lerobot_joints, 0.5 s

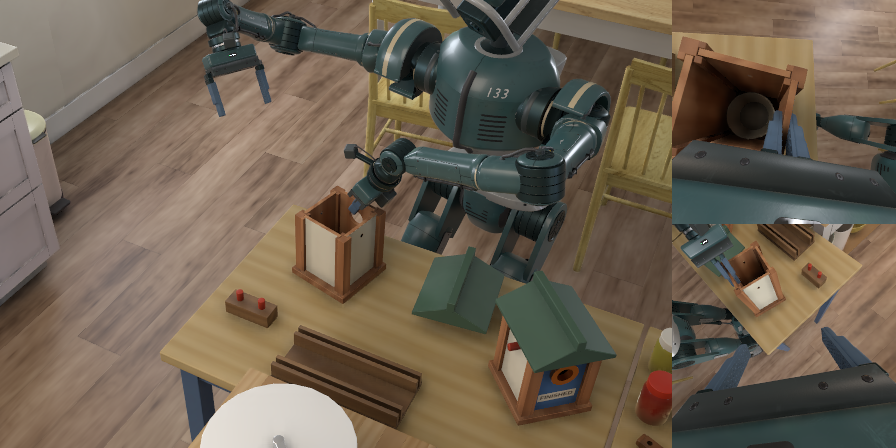R joints 49 79 -17 94 -64 102 -48, 405 -399 314, 20 55 -81, 94 -35 0, 100. L joints 103 13 -106 107 -80 45 -1, 364 -111 152, -2 -49 -87, -100 2 1, 7. Torso joints 391. Base. Camera 1513 751 1304, -60 -48 -64, -63 77 1
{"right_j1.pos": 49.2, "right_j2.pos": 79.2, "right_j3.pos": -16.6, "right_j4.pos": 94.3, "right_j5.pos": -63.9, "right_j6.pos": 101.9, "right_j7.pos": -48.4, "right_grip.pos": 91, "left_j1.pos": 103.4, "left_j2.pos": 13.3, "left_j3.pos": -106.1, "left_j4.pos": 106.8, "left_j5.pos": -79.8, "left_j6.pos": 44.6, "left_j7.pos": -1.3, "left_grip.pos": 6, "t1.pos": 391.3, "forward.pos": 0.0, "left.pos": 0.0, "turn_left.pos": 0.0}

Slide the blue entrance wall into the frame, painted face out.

{"right_j1.pos": 49.2, "right_j2.pos": 79.2, "right_j3.pos": -16.6, "right_j4.pos": 94.3, "right_j5.pos": -63.9, "right_j6.pos": 101.9, "right_j7.pos": -48.5, "right_grip.pos": 91, "left_j1.pos": 102.9, "left_j2.pos": 13.2, "left_j3.pos": -106.6, "left_j4.pos": 106.8, "left_j5.pos": -80.9, "left_j6.pos": 43.8, "left_j7.pos": -1.0, "left_grip.pos": 20, "t1.pos": 391.2, "forward.pos": 0.0, "left.pos": -0.2, "turn_left.pos": 0.0}
